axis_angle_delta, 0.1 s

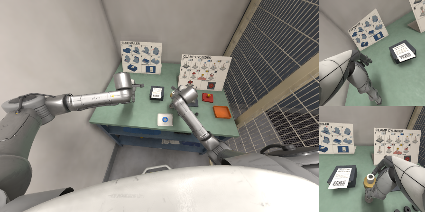R 631 -199 158, 30 40 -87, 79 -61 0, 24, tips 14 22 134, 16 76 135, 7 49 68, -11 47 60. L 643 82 209, 0 0 -100, -100 0 0, 104, tips 9 10 133, 25 -112 135, 6 -113 135, -11 -113 131. Base. Camera 128 -11 756, 57 -9 -82, -16 -99 0

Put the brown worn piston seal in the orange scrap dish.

right position: -0.2 -0.7 0.1; gripper: 0.8; thumb: 0.0 1.4 -0.3; index: 0.1 -1.4 -0.3; middle: 0.0 0.0 0.0; ring: -0.1 -0.1 0.0
left position: 0.0 0.0 0.0
